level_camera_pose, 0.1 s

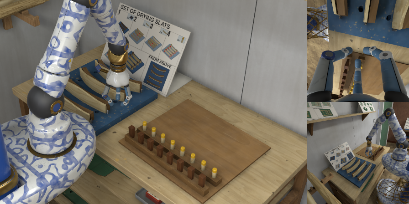R -121 1107 1471, -4 100 0, 87 4 49, 32, tips 0 -24 147, 20 12 147, -21 12 147. Base. Camera 1240, 1 60 80, 100 -2 0
R470777618496600500587504549032t500500500i500500500m500500500 B500500500

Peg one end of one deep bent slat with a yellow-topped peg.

R482777611496600499590504543031m500499500
